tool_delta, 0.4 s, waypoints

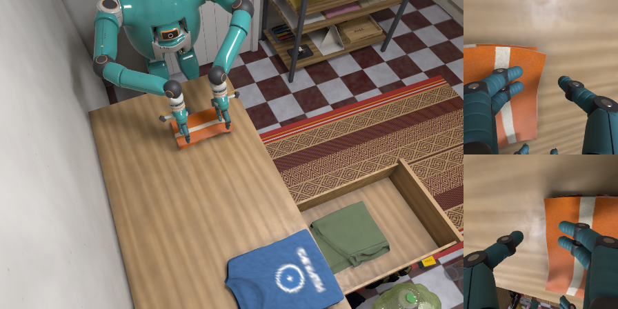R -226 1224 814, 10 96 -26, -34 28 90, 47, tips 0 -32 145, 12 32 146, -12 31 146. L -60 1228 886, 9 97 -24, 36 -26 -90, 47, tips 0 32 145, 12 -32 147, -12 -32 147. Base. Camera 2103, -2 86 50, 100 2 0

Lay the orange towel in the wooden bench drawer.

R511619482485500500503t500498500i500501500m500501500 L509382483515501500503t500502500i500499500m500499500
